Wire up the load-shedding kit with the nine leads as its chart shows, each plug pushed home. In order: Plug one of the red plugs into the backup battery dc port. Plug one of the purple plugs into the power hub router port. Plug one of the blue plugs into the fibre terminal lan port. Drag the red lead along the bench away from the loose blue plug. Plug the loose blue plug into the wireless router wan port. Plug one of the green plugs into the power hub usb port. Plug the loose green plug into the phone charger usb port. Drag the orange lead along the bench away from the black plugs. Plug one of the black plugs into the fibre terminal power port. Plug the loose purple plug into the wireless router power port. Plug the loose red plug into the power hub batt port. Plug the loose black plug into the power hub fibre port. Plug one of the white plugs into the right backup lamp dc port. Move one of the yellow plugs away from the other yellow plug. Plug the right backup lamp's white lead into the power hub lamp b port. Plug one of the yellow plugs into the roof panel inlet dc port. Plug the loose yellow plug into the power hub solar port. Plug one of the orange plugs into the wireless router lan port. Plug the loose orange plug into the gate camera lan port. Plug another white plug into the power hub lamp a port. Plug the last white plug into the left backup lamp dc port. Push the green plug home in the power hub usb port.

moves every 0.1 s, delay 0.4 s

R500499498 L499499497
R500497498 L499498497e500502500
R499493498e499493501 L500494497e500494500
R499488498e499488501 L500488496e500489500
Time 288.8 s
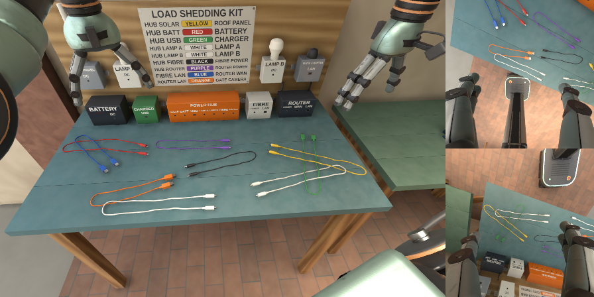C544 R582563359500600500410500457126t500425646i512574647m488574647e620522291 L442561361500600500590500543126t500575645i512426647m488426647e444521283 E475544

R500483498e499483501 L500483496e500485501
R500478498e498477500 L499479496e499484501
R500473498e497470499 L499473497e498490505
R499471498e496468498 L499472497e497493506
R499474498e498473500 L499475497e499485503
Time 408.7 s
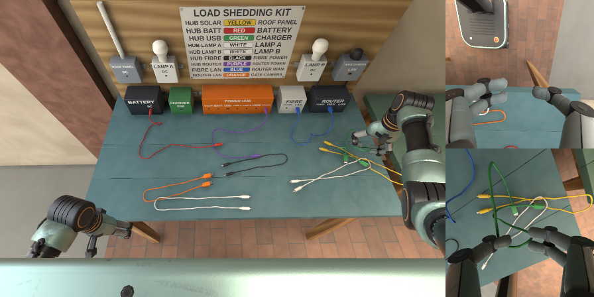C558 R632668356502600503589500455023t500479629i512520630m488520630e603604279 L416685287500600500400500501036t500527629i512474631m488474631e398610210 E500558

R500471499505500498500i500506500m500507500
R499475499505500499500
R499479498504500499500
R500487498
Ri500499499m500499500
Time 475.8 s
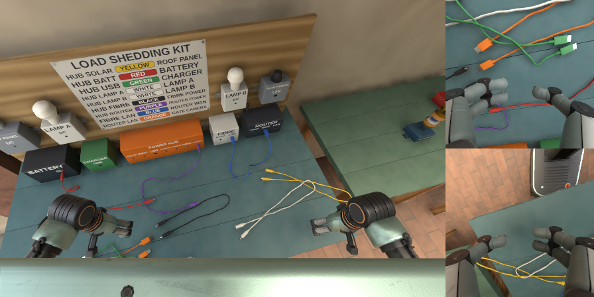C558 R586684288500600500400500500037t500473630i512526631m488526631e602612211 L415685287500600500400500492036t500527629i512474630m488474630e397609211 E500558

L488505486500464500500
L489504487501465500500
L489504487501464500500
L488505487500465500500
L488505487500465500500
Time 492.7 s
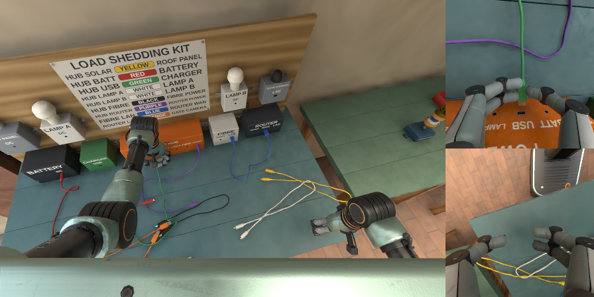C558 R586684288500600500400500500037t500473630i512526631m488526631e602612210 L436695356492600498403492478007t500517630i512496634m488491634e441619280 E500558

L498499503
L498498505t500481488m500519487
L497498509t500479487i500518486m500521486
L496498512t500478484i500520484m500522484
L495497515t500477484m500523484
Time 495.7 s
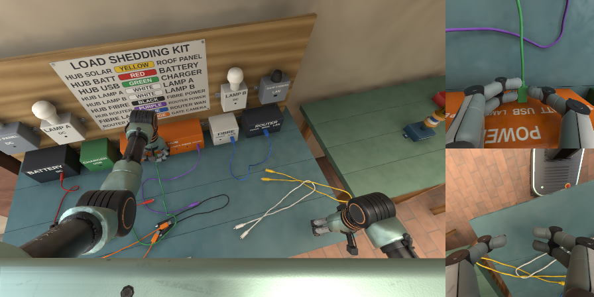C558 R586684287500600500400500500037t500473630i512526631m488526631e602612210 L436693359492600497403492479012t500520630i512493634m488489634e441617282 E500558

L494493450501496496500t500497500m500499499
L480499453500492497500
L469505457500489498500
L464508460500488499500
L463509462500488500500
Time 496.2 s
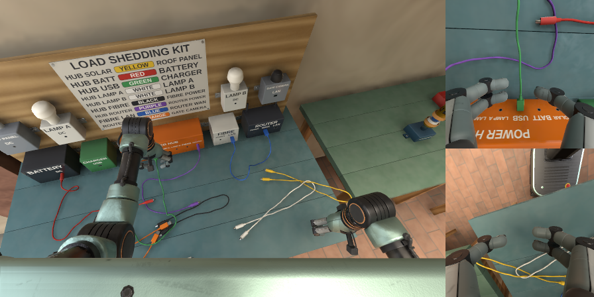C558 R586684287500600500400500500037t500473630i512526631m488526631e601612210 L438686342498600500403498477038t500529630i512474631m488474631e438627260 E500558

L465509464500489500500
L468509467500490500500
L474508472500491500500
L481506481500494500500
L490503490500497500500
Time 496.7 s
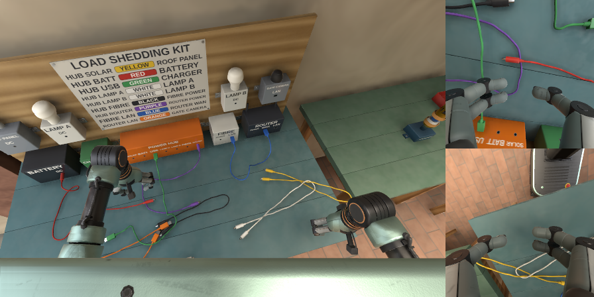C558 R586684288500600500400500500037t500473630i512526631m488526631e602612211 L422689321500600500409500458036t500527629i512474631m488474631e419626240 E500558

L497501496
L500499499
hold
hold
hold
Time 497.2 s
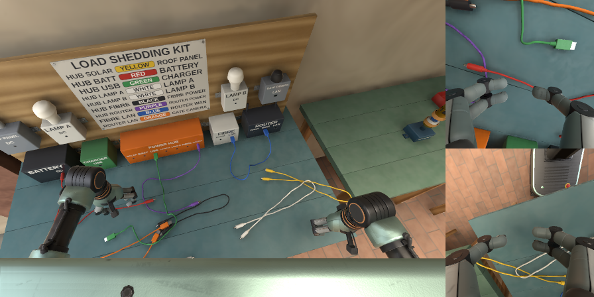C558 R586684288500600500400500500037t500473630i512526631m488526631e602612211 L412693311500600500415500448036t500527629i512474631m488474631e409622232 E500558

L499500494500491500500
L498500489500482500500
L498500485500474500500
L497499482500469500500
L497499480500466500500
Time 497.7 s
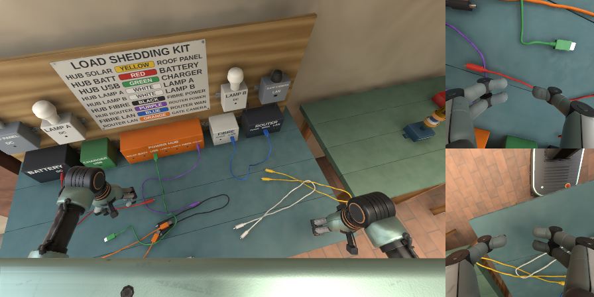C558 R586684288500600500400500500037t500473630i512526631m488526631e602612211 L412693310500600500417500445036t500527629i512474631m488474631e409622231 E500558

L497499480500465500500
L497500481500466500500
L497500481500466500500
L497499482500466499500
L497499481500466500500
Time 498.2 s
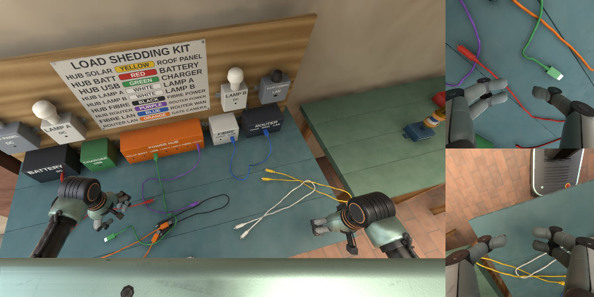C558 R586684288500600500400500500037t500473630i512526631m488526631e602612211 L410693301500600500458500409036t500527629i512474631m488474631e404618224 E500558

L497499481500466500500
L497500481500467500500
L498500485500473500500
L498500488500480500500
L499499494500489500500
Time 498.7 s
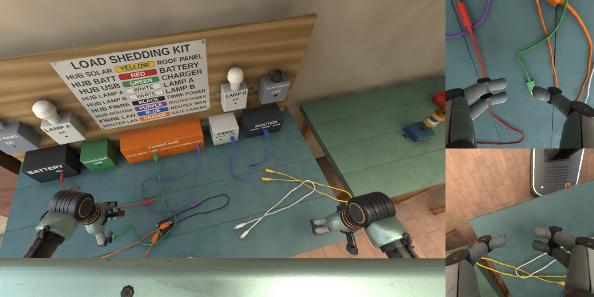C558 R586684288500600500400500500037t500473630i512526631m488526631e602612211 L408693292500600500519500402036t500527629i512474631m488474631e398612216 E500558

L500499498
hold
hold
hold
L499507501t500499500i500501500
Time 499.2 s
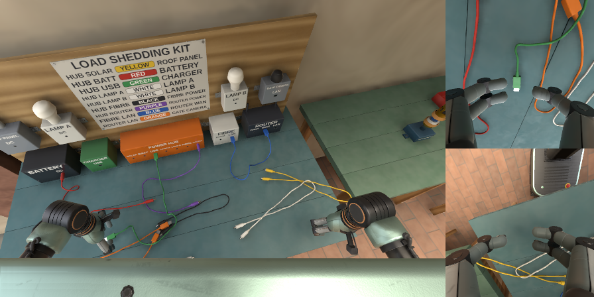C558 R586684288500600500400500500037t500473630i512526631m488526631e602612211 L408693287500600500548500412036t500527629i512474631m488474631e395609213 E500558

L499515502t500494498i500505498m500505498
L499518502t500497500i500504500m500503500
L499517502500501500500t500496499i500504499m500504499
L500515501t500489495i500509496m500509496
L500513500t500501500i500502500m500501500
L500510499t500495498i500506498m500506499
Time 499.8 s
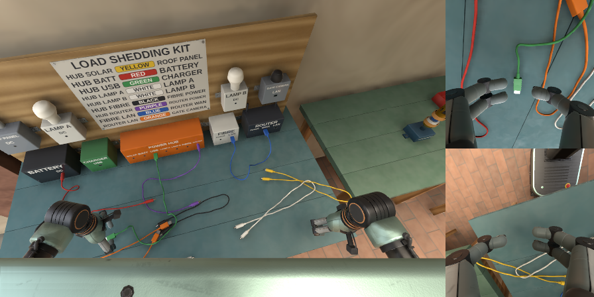C558 R586684288500600500400500500037t500473630i512526631m488526631e602612211 L407697288500600500548500412031t500524628i512476630m488476630e399612214 E500558

L500508499t500505503i500497502m500497503
L500504500i500497502
hold
Lt500502502i500497502m500496502
Li500497502
